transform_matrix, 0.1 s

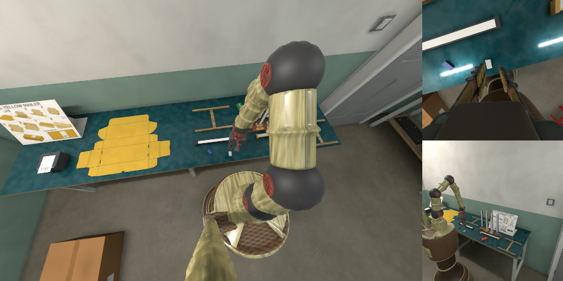R 373 -25 851, -1 -2 -100, -24 -97 2, 36. Base. Head -9 64. Camera 37 182 1722, 43 -7 -90, -15 -99 0
matrix: 0.970 -0.244 -0.007 0.373 -0.244 -0.970 -0.018 -0.025 -0.002 0.019 -1.000 0.851; gripper: 0.036
base: 0.000 0.000 0.000
head: -0.151 1.121

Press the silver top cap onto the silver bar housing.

matrix: 0.991 -0.136 0.004 0.370 -0.136 -0.991 -0.011 -0.014 0.005 0.011 -1.000 0.813
